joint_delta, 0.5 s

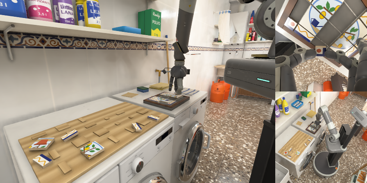R joints 55 41 -20 113 20 33 -13, 211 -473 76, 0 -2 -100, -3 -100 2, 19, tips 0 -23 158, 30 97 176, 0 19 160, -30 94 176. Torso joints 874. Base. Camera 425 402 324, 5 -96 -27, -100 -4 -1

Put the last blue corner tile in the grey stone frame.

R524576419404565576670485t500506497i500500500m500490495r500500500 B500500500
